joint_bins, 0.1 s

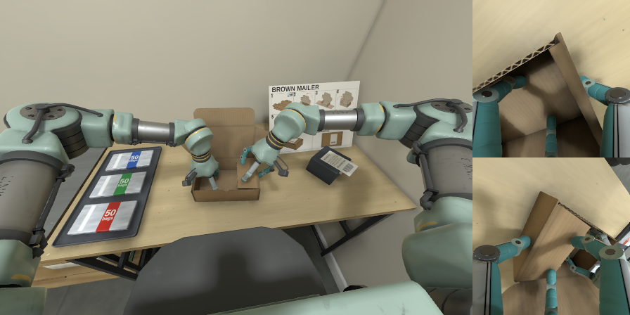R joints 97 45 -103 114 -99 65 145, 460 -108 82, 6 44 -90, 10 89 44, 73, tips 0 -45 146, 38 22 146, -38 22 146. L joints 96 19 -111 100 -111 82 142, 474 48 17, 1 -2 -100, 8 100 -2, 89, tips 0 53 146, 46 -26 146, -45 -26 147. Torso joints 292. Base. Camera 103 -12 529, 69 -9 -72, -13 -99 0

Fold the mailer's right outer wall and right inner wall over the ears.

130 124 126 127 125 132 130 127 128 128 129 128 128 128 128 128 128 128 128 128 128 128 128 128 159 128 128 128 128 128 128 128 128 128 128 128 128 128
